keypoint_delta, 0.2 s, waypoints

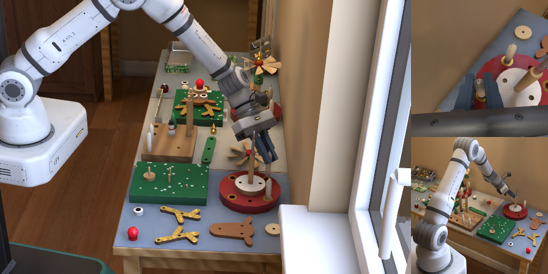R 189 957 1517, 43 70 -57, -79 -1 -61, 13. Camera 1052, 1 51 86, 100 -2 0

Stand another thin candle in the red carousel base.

R500505501495501497502501503
